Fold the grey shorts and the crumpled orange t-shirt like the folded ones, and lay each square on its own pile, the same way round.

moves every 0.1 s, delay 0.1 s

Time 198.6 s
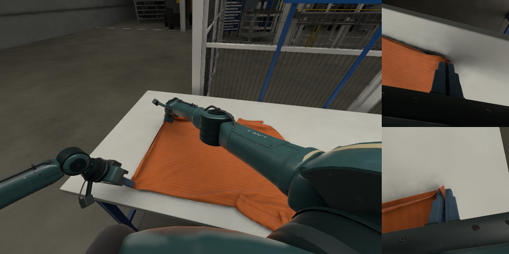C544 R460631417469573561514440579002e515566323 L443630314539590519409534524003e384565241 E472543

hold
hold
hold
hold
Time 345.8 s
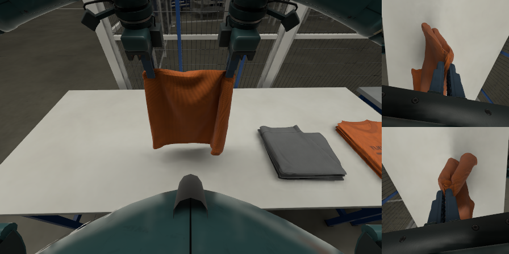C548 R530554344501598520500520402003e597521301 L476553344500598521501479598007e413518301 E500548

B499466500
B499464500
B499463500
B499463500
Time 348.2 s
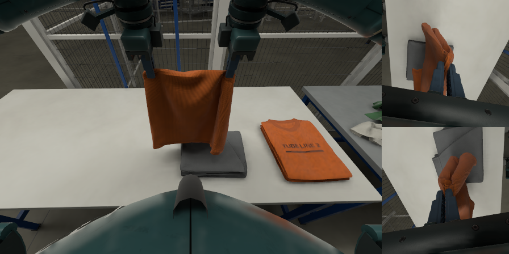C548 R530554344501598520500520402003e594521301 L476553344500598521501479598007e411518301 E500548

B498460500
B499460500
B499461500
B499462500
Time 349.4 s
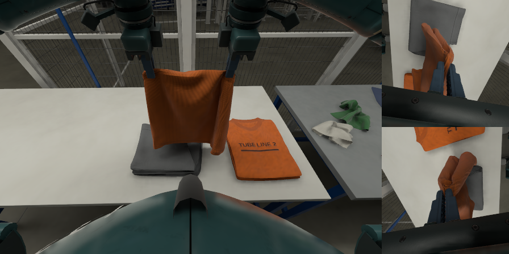C548 R530554344501598520500520402003e595521301 L476553344500598521501479598007e411518301 E500548

B499466500
B499466500
B499467500
B499468500
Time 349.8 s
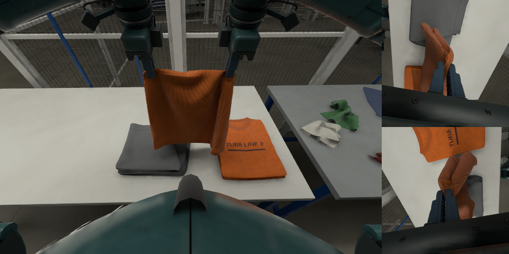C548 R530554344500598520500520402003e594521301 L476553344500598521501479598007e411518301 E500548

B499469500
B499470500
B499470500
B499471500
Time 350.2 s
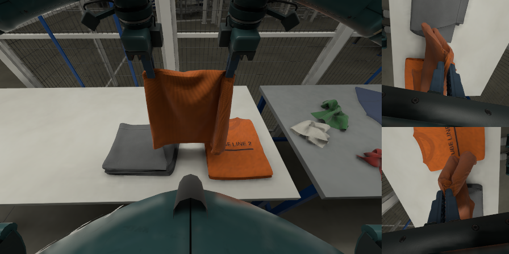C548 R530554344501598520500520402003e595521301 L476553344500598521501479598007e411518301 E500548

B499472500
B499473500
B499475500
B500476500
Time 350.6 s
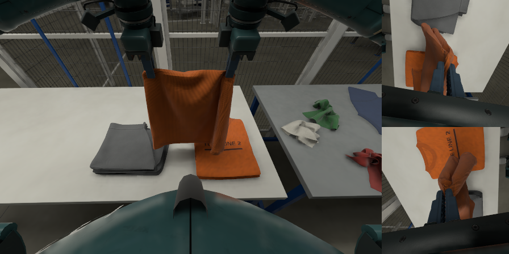C548 R530554344501598520500520402003e596521301 L476553344500598521501479598007e412518301 E500548

B500476500
B499477500
B499478500
B499479500
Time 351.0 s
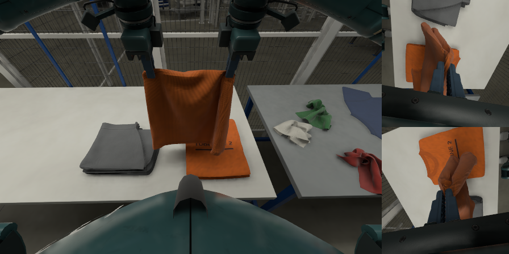C548 R530554344501598520500520402003e595521301 L476553344500598521501479598007e411518301 E500548

B500480500
B500481500
B500483500
B499484500
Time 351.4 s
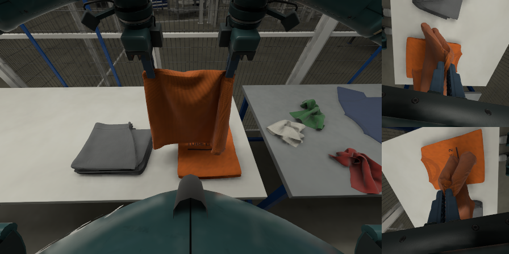C548 R530554344501598520500520402003e595521301 L476553344500598521501479598007e411518301 E500548

B499485500
B499486501
B500487500
B500488500
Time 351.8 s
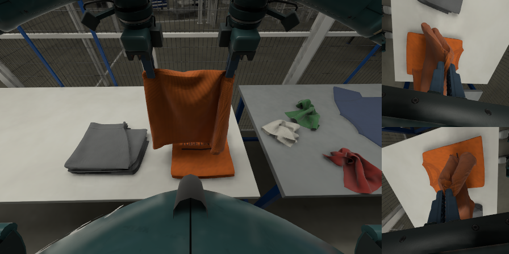C548 R530554344500598520500520402003e594521301 L476553344500598521501479598007e411518301 E500548

B500490500
B500491500
B500492500
B499493500
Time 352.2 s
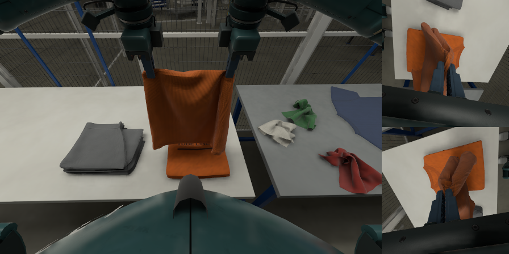C548 R530554344501598520500520402003e595521301 L476553344500598521501479598007e411518301 E500548

B499495500
B500496500
B500497500
hold
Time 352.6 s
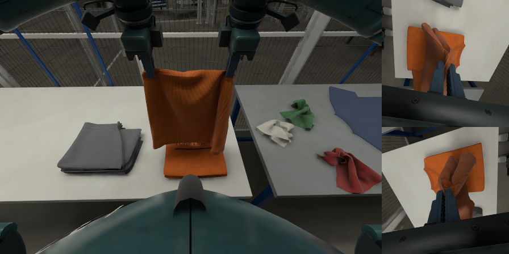C548 R530554344501598520500520402003e595521301 L476553344500598521501479598007e411518301 E500548

hold
hold
hold
hold
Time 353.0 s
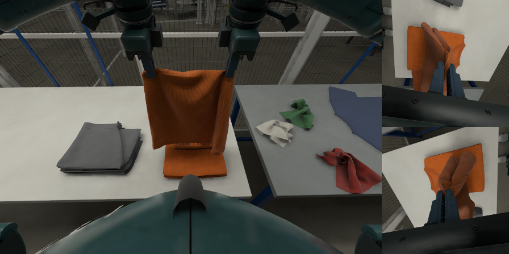C548 R530554344501598520500520402003e595521301 L476553344500598521501479598007e411518301 E500548

hold
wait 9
R501500508502500500500 L501500508502500500500
R503500517504500500500 L502500516504500500500
R503501521504500500500 L503501519504500500500
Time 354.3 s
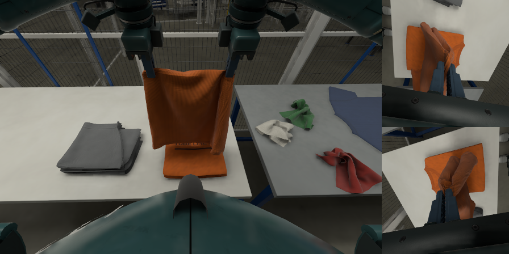C548 R530554346501598522500522402003e594521301 L476553346500598522500478598007e411518302 E500548

R503501522505500500500 L503502520505500500500
R503502523506500500500 L503502522506500500500
R503502525506499501500 L503502524506500500500
R503502527506499501500 L503502526506500500500
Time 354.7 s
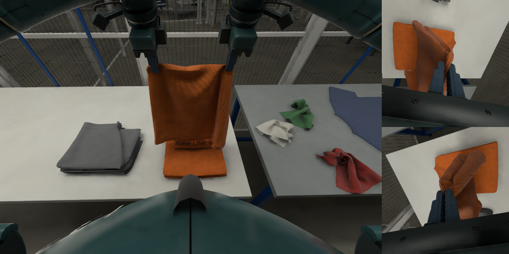C548 R532555355501596528500528404003e593522302 L478553355500596529500471596007e414519303 E500548

R503503529507500500500 L502503528507499500500
R502504530508500500500 L502503530508499500500
R502504532508500500500e495502503 L502504531508500500500e510501504
R502504533508499500500e493501503 L502505532508500500500e510501504
